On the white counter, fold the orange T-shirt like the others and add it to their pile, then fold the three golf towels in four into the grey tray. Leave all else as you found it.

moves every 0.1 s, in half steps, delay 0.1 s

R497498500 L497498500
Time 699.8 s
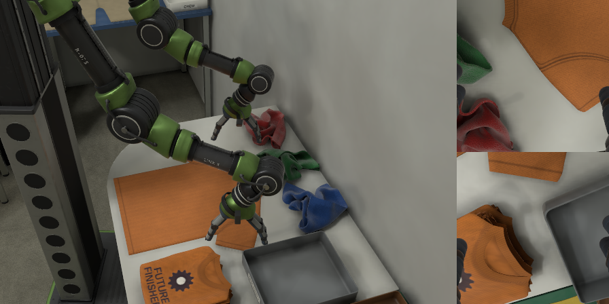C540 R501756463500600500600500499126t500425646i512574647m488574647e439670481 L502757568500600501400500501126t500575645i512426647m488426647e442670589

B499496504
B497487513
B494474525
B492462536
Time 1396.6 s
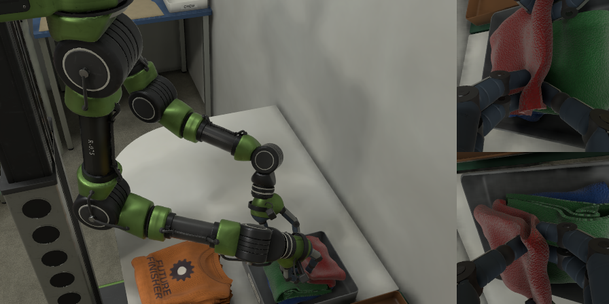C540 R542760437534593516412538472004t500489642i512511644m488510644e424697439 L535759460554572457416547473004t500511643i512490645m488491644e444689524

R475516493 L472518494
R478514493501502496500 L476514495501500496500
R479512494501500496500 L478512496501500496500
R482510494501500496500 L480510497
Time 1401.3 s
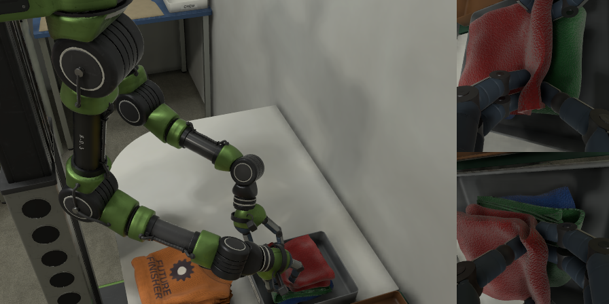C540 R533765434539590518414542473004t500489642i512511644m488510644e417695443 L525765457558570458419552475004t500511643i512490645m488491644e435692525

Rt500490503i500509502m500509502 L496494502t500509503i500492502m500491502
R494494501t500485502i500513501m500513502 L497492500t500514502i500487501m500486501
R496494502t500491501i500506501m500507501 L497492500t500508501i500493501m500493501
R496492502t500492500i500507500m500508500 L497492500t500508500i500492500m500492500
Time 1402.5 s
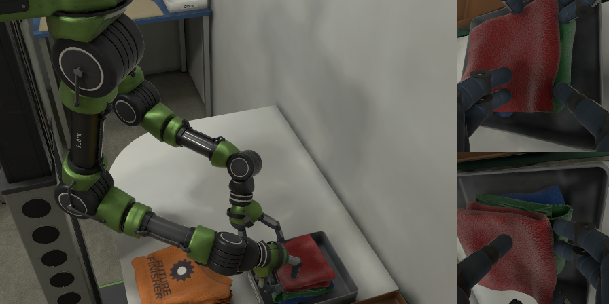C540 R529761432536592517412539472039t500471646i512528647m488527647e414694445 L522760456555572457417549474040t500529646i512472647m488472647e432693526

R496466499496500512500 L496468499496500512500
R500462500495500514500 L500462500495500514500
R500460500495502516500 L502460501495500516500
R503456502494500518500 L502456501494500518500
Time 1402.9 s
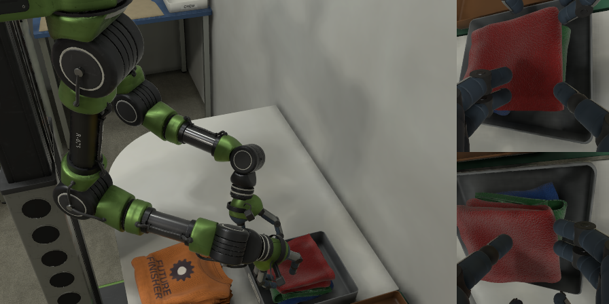C540 R528756432529594515410532471039t500471646i512528647m488527647e414695444 L521756455550574456414542473040t500529646i512472647m488472647e433693526

R503456502494500518500 L503456502494500518500
R503468502495500514500 L500468503
L500482503
R497492500
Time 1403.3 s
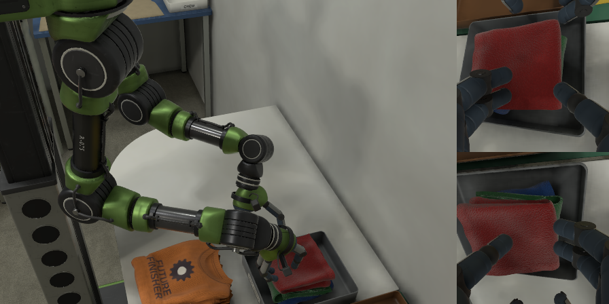C540 R529749432520597512407523471039t500471646i512528647m488527647e417695442 L521749456543577454410533472040t500529646i512472647m488472647e436692526

L499496502499500502500
hold
hold
hold
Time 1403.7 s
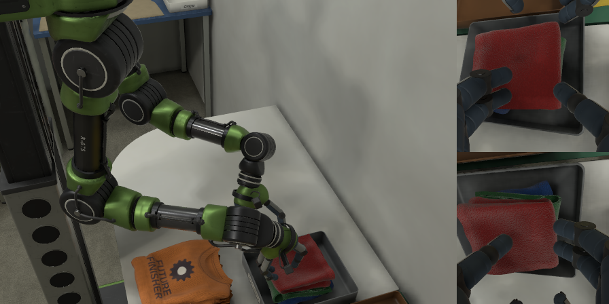C540 R528749432519598511407521471039t500471646i512528647m488527647e418696442 L521748456542578453410532471040t500529646i512472647m488472647e437692526

hold
hold
R498498503
R498498506
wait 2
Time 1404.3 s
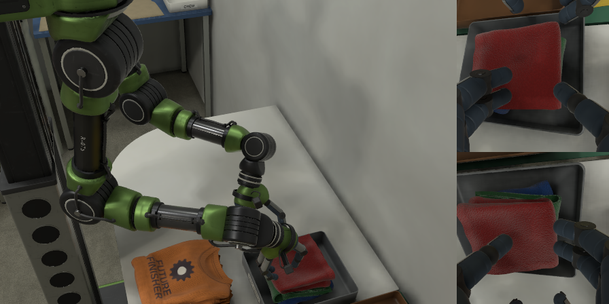C540 R529749432518598511407521471039t500471646i512528647m488527647e418696441 L521748456542578453409531471040t500529646i512472647m488472647e437692526

hold
hold
R497496500t500499500m500501500 L496498505
R498494503t500497500i500502500m500503500 L495496509t500502500i500498500m500498500
R496488505 L493492515
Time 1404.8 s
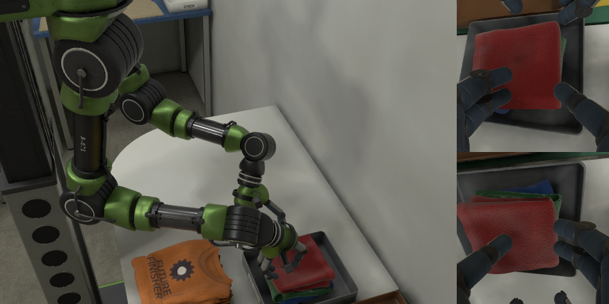C540 R529748433519598511407521471040t500471646i512528647m488528647e418696441 L521748456542578453409531471040t500529646i512472647m488472647e437692526

R497484508t500497500i500503500m500503500 L493486520t500503500i500497500m500497500
R496476512t500497500i500503500m500503500 L489482527t500503500i500497500m500497500
R496472515t500497500i500504500m500503500 L488480536t500503500i500497500m500497500
R495468519t500496500i500504500m500504500 L485478542t500504500i500496500m500496500
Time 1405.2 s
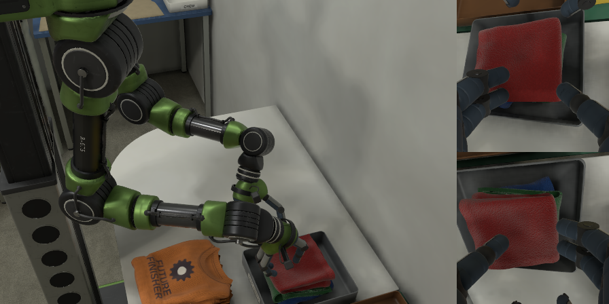C540 R528746434519598511407521471047t500467646i512531647m488531647e417696441 L520746459542578453410531471046t500532646i512469647m488469647e435692527

R496466522 L483476548
R494466528t500495500i500505500m500505500 L483476552t500505500i500495500m500495500
R494466531t500497500 L482476557t500503500
R493468532t500494500i500506500m500506500 L481478561t500506500i500494500m500494500
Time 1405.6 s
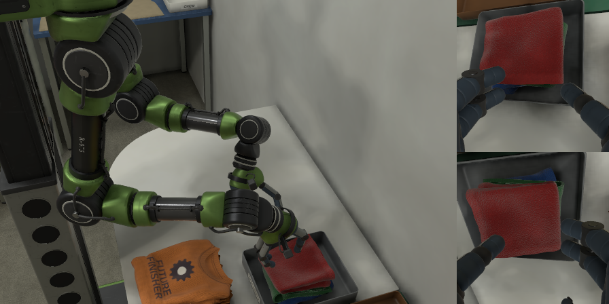C540 R528741437519598511407521471054t500464646i512535647m488535647e416695440 L518743466542578453409531471054t500536646i512465647m488465647e431694531

R493470535t500497500i500503500m500504500 L480480563t500503500i500496500m500496500
R492472537501498498500t500494500i500506500m500506500 L480482565501500498500t500506500i500494500m500494500
R494476538501496498500t500496500i500504500m500504500 L477484566502498497500t500504500i500496500m500496500
R492478540501490498500t500493500i500507500m500507500 L478486569508494493500t500507500i500493500m500493500
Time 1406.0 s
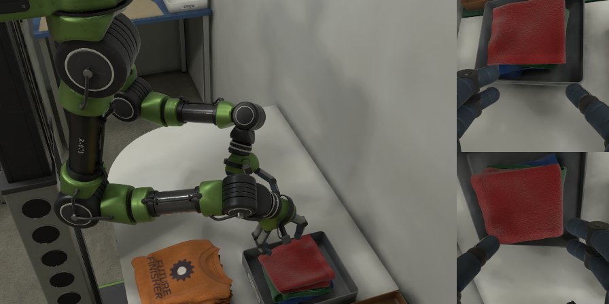C540 R527736443519598511407521470067t500457646i512541647m488541647e415695438 L515739478542578453410532471066t500542646i512459647m488459647e426696535

R490480543501484496500t500496500i500504500m500504500 L476488570510488490500t500504500i500496500m500496500
R489480544501480496500t500494500i500507500m500507500 L475490572513484487500t500507500i500493500m500493500
R489482547501478496500m500504500 L474490573513482487500t500504500i500496500m500496500
R488484551501478496500t500493500i500507500m500507500 L473490575514482485500t500507500i500493500m500493500
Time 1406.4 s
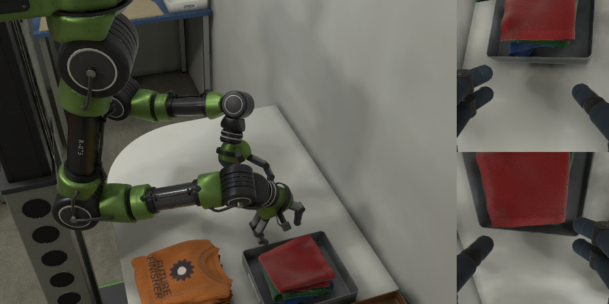C540 R526733450519597513410523462079t500451646i512548647m488548647e414695436 L512738489549577460414538468079t500549646i512452647m488452647e418697538

R489484554499478494500 L473490578514484485500
R486484557499478494500t500493500i500507500m500507500 L472490579514484485500t500507500i500493500m500493500
R485484562502478494500 L471492581514484485500
R484486563502478494500t500494499i500506499m500506499 L471492584515482487500t500506500i500493500m500493500
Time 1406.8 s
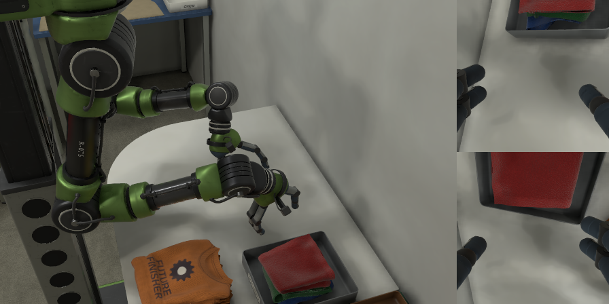C540 R525731458520597515416525453091t500445646i512554647m488554647e414695434 L509736501558576470419547463091t500555646i512447647m488447647e407698541

R483486565501478496500t500495499i500505499m500505499 L471492586515482487500t500505499
R482486569501478496500t500494500i500506500m500506500 L470492588514482485500t500506499i500494499m500494499
R482488572501478496500t500496500i500504500m500504500 L469494590514484485500t500505499i500495499m500495499
R483488575502478494500t500494500i500506500m500506500 L468494591514482485500t500506500i500494499m500494499
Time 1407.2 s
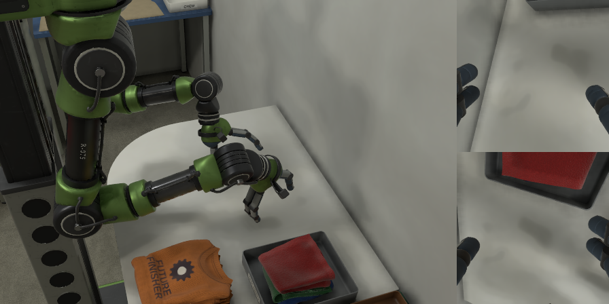C540 R523728469521596518423527442105t500438645i512560647m488560647e414695431 L505735515566573482427556460105t500561645i512440647m488440647e396698543

R481490577502478494500t500496500i500504500 L468496594515482487500t500503500i500497500m500497500
R480492578501478496500t500494500i500506500m500506500 L467496596515482487500t500506500i500494500m500494500
R480492578501478496500t500497500 L468496594515484487500t500503500i500497500m500497500
R483494575501480496500t500495500i500505500m500505500 L470498591513486487500t500506500i500494500m500494500
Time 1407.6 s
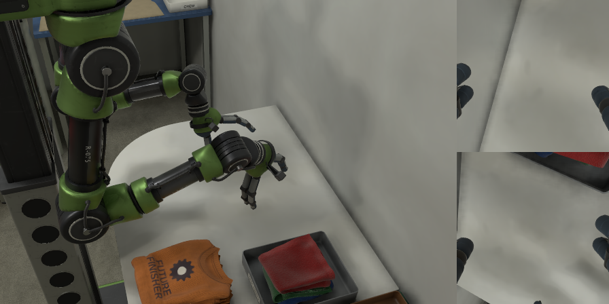C540 R520727483521595521433530432120t500431645i512568647m488568647e417695428 L500734533574568495437565458119t500569645i512432646m488432646e385696541

R484496571501482496500 L473498585513486487500t500503500i500497500m500497500
R485498562501484496500t500496500i500504500m500504500 L475498575510488490500t500504500i500496500m500496500
R487498553501486496500t500497500 L479498560509488492500i500497500m500497500
R489498537501490498500 L484500543508492493500
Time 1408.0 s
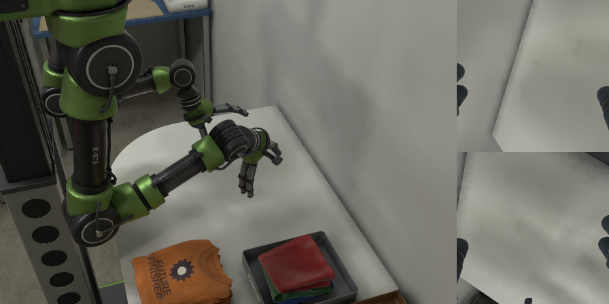C540 R517726495522595523441531426126t500426645i512573646m488573646e422696426 L496734547578562505445572458126t500574645i512427646m488427646e378694537

R493498525501494498500 L490500530505494496500
R496498515 L494500518
hold
hold
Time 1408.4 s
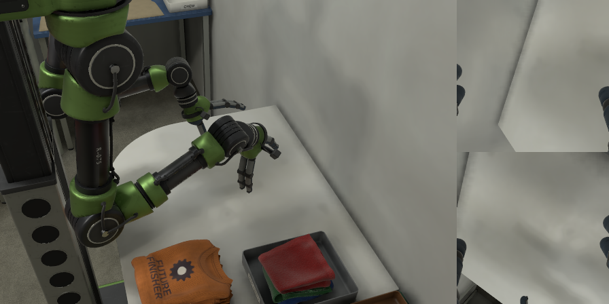C540 R517726499522595524444532424126t500424645i512574647m488574646e424696426 L494734553579561509448574458126t500575645i512426646m488426646e376693534

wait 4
R498500496 L500498497
hold
hold
L498500499
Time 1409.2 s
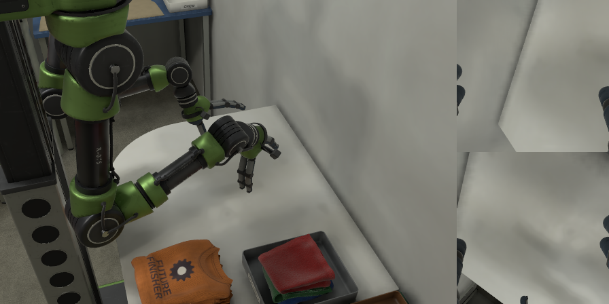C540 R517726499522595524444532424126t500425645i512574647m488574646e424696426 L494734553579561509448574458126t500575645i512426646m488426646e376693534

hold
hold
hold
hold
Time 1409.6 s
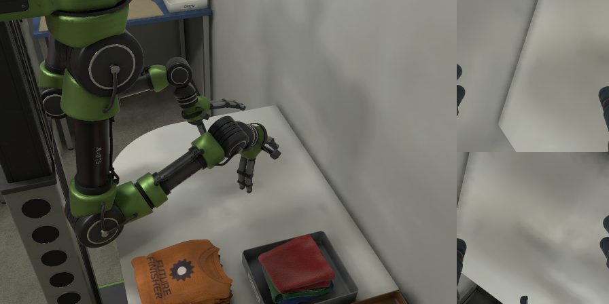C540 R517726499522595524444532424126t500425645i512574647m488574646e424696426 L494734553579561509448574458126t500575645i512426646m488426646e376693534

hold
hold
hold
hold
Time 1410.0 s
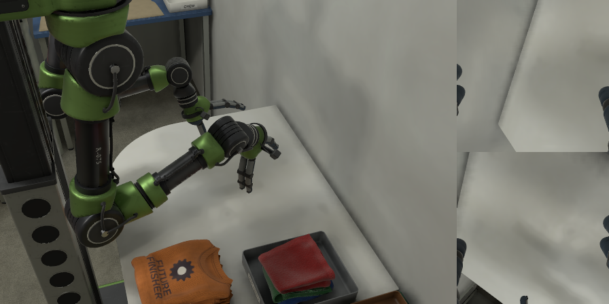C540 R517726499522595524444532424126t500425645i512574647m488574646e424696426 L494734553579561509448574458126t500575645i512426646m488426646e376693534

done
